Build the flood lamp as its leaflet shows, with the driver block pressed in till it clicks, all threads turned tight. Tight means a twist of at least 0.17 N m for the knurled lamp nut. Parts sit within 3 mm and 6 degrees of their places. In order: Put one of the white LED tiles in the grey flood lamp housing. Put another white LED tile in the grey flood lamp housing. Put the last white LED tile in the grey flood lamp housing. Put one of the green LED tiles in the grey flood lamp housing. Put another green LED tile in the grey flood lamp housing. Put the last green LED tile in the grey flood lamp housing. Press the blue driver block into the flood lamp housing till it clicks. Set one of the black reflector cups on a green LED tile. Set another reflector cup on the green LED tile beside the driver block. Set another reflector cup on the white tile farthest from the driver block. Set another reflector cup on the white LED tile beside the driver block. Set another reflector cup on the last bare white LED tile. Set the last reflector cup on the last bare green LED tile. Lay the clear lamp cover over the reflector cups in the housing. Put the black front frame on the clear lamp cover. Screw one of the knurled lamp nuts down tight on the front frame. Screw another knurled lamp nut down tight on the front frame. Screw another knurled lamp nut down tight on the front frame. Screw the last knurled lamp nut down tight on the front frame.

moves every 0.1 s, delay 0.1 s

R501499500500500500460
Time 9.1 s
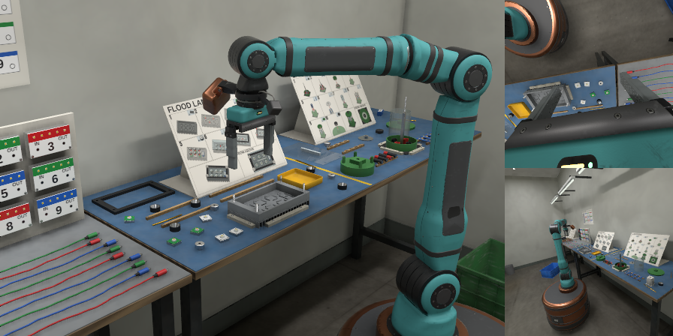C522 R500619561500600500434500425110

R500503502500501500460
R498509506500501500460
R494519513500503500460
R489530521500504500473
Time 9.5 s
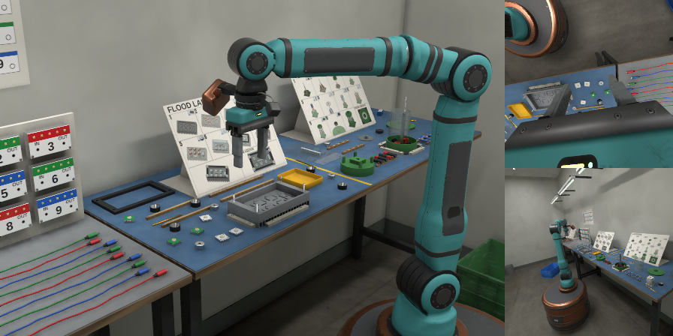C522 R499621562500600500433500426058

R485540528500506500500
R481548533500507501500
R480552535500508501500
R480554536500508501500
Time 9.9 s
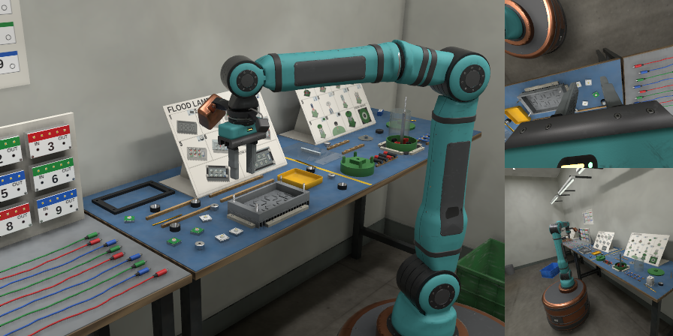C522 R494633570500600500429500430042

R480554536501508500500
R480555536501508500500
R480556535501508500500
R481557534500508501500
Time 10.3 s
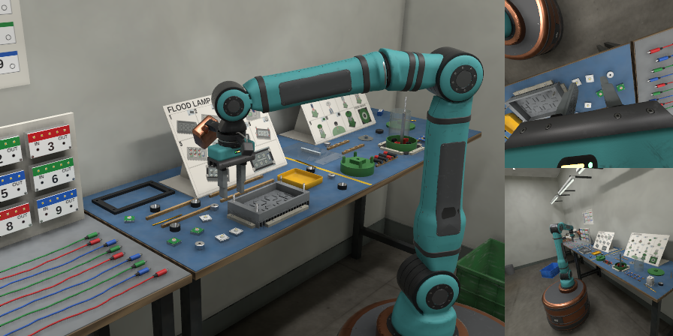C522 R488650581501600500423500436042

R484556531500507501500
R487554525500505501500
R492547518
R496537510501502500500
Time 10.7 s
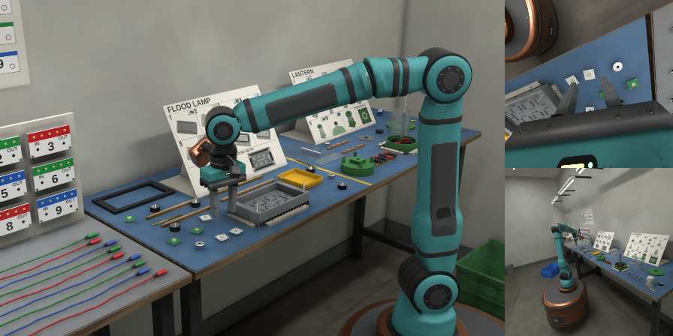C522 R482668590500600499419500442042

R499524505
R500512501
R501504500
R501500500500500501500
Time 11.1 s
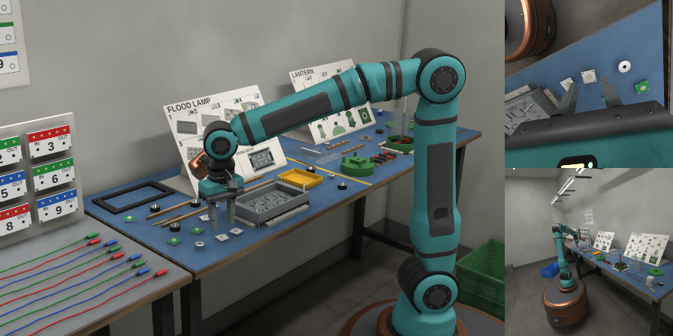C522 R481676592501600500418501443042

R501499500
hold
R501499500500500500494
R501502500
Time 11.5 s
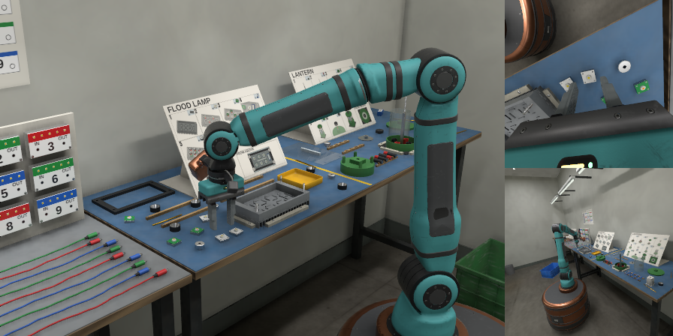C522 R481676592500600500418500443041

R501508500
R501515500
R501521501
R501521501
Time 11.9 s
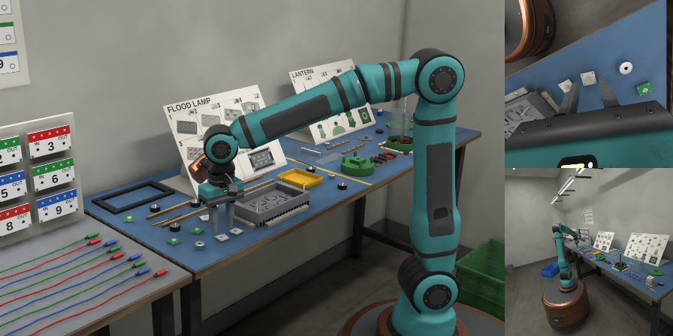C522 R481679592500600500418500443036

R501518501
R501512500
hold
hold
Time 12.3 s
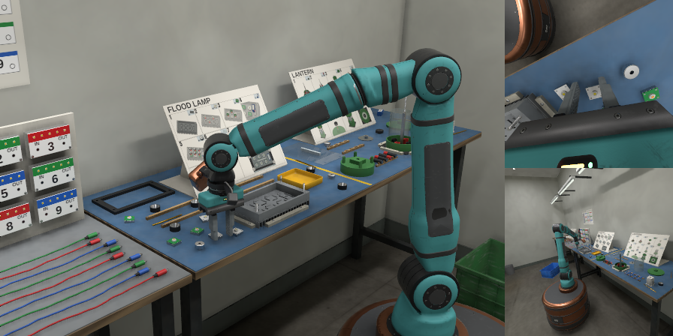C522 R481684592500600500418500443036

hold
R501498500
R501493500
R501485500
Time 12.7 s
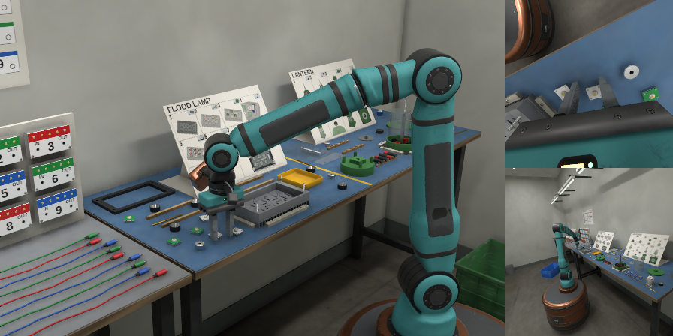C522 R481684592500600500418500443036

R502477500
R502475500
R502479500
R501487500
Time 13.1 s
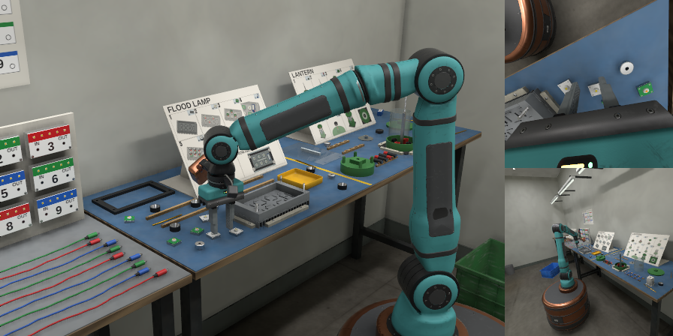C522 R481678592500600500418500443036

R501492500
hold
hold
hold
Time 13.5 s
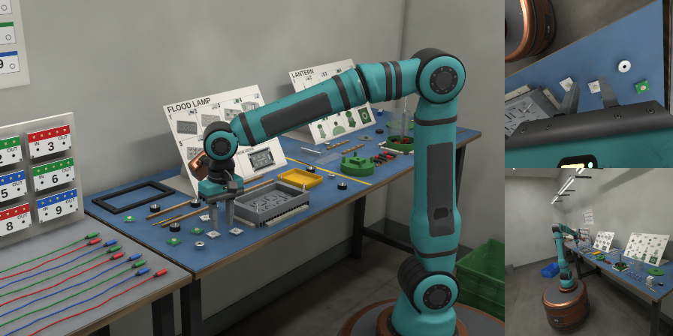C522 R481676592500600500418500443036

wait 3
R502498500
hold
hold
R502498500500507501500
R502498500500513501500
R502498500500520500500
R501498500500523500500
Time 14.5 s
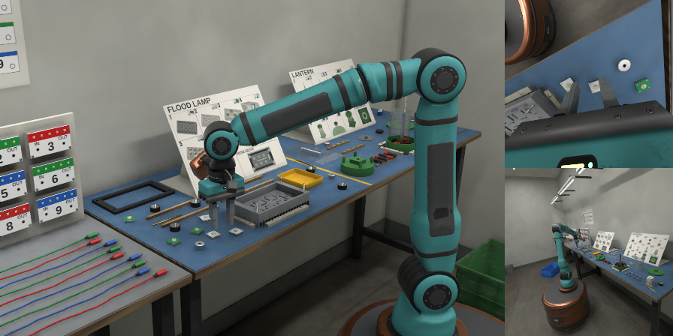C522 R481676592500600500416500445036

R501498500500524500500
R501499500500525500500
R501499500500525500500
R501499500500525500500
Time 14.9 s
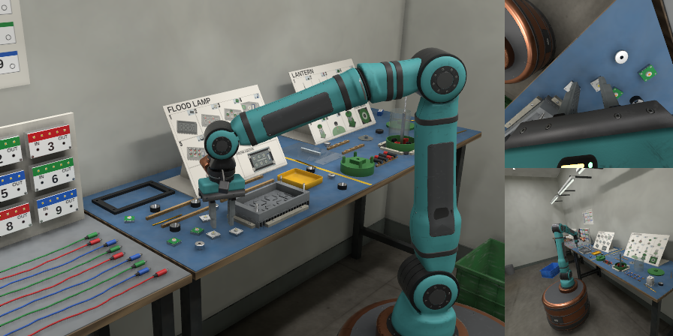C522 R481676592500600500406500466036

R501499500500525500500
R501498500500525500500
R501498500500525500500
R501498500500525500500
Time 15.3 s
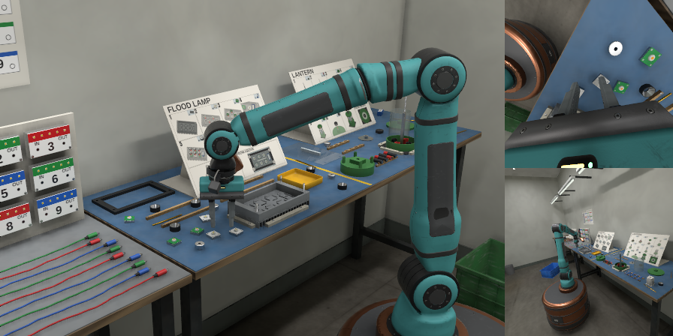C522 R481676592500600500400500496036

R501499500500525500500
R501499500500525500500
R501499500500525500500
R501499500500525500500
